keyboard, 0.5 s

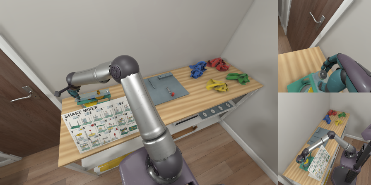R -430 610 492, 3 100 -1, -81 2 58, 32, tips 14 23 124, 24 70 125, 6 70 125, -10 40 63, -22 39 57. Base. Camera 833, 0 75 66, 100 0 0

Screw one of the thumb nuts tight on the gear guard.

> f1 q24 x8 thumb 0 2 0 index 0 2 0 middle 0 2 0
